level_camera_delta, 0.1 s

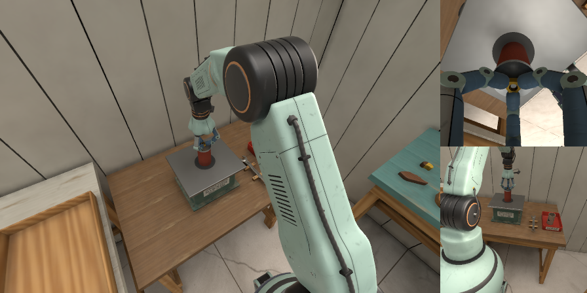R -65 558 536, 0 100 0, 64 0 -77, 13, tips 0 -15 132, 12 7 132, -13 7 132. Base. Camera 820, 0 73 69, 100 0 0

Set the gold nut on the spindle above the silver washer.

R500501500500470500506t500496500i504501500m496502500 B500500500
